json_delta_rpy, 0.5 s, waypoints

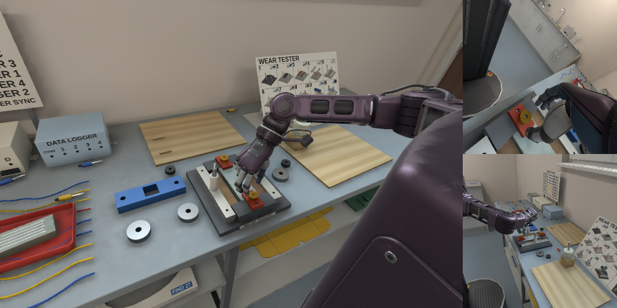R 424 -105 95, 1 -1 -100, -33 94 -1, 40, tips 12 13 104, 20 65 105, 5 66 105, -8 34 55, -18 33 50. Base. Camera 82 154 514, 69 -39 -61, -44 -90 7

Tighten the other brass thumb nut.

{"arm": {"position": {"x": -10.1, "y": -0.2, "z": -7.9}, "rotation": {"roll": 0.0, "pitch": 0.4, "yaw": 9.7}, "thumb": {"thumb_x": 0.0, "thumb_y": 0.1, "thumb_z": 0.0}, "index": {"index_x": 0.0, "index_y": 0.1, "index_z": 0.0}, "middle": {"middle_x": 0.0, "middle_y": -0.1, "middle_z": 0.0}, "ring": {"ring_x": 0.0, "ring_y": 0.0, "ring_z": 0.1}, "little": {"little_x": 0.2, "little_y": 0.0, "little_z": 0.1}}, "base": {"forward": -0.1, "left": 0.1, "turn_left": 0.0}}
